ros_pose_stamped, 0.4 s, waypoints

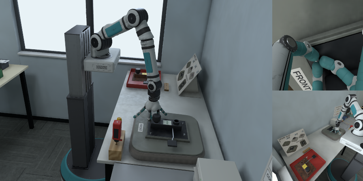R 439 -253 85, 0 0 -100, 28 -96 0, 7, tips 0 -10 132, 109 -35 133, 6 9 133, -8 10 132, -105 -34 136. Base. Camera 393 -1548 948, -4 89 -45, 100 8 5
pose: {position: {x: 0.4389, y: -0.2530, z: 0.0855}, orientation: {x: -0.990, y: -0.140, z: -0.001, w: 0.002}}
gripper: {position: 0.0068}
thumb: {thumb_x: 0.0000, thumb_y: -0.0102, thumb_z: 0.1323}
index: {index_x: 0.1087, index_y: -0.0351, index_z: 0.1331}
middle: {middle_x: 0.0064, middle_y: 0.0091, middle_z: 0.1325}
ring: {ring_x: -0.0077, ring_y: 0.0104, ring_z: 0.1322}
little: {little_x: -0.1055, little_y: -0.0344, little_z: 0.1357}
base: {forward: 0.0000, left: 0.0000, turn_left: 0.000}

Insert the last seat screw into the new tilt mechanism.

pose: {position: {x: 0.4390, y: -0.2521, z: 0.0848}, orientation: {x: -0.990, y: -0.140, z: -0.001, w: 0.002}}
gripper: {position: 0.0045}
thumb: {thumb_x: 0.0000, thumb_y: -0.0096, thumb_z: 0.1319}
index: {index_x: 0.1090, index_y: -0.0351, index_z: 0.1331}
middle: {middle_x: 0.0055, middle_y: 0.0077, middle_z: 0.1321}
ring: {ring_x: -0.0062, ring_y: 0.0088, ring_z: 0.1318}
little: {little_x: -0.1088, little_y: -0.0356, little_z: 0.1327}
base: {forward: -0.0001, left: -0.0001, turn_left: 0.000}
